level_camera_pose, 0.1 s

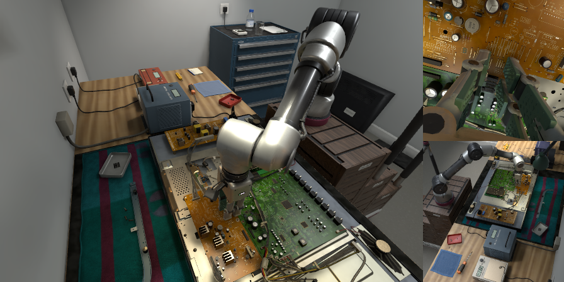R 67 532 347, 0 100 0, -40 0 92, 20. Camera 1430, 2 64 77, 100 -3 0
R517633337500600500460500592020

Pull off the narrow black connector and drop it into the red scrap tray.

R517633337500600500460500592000
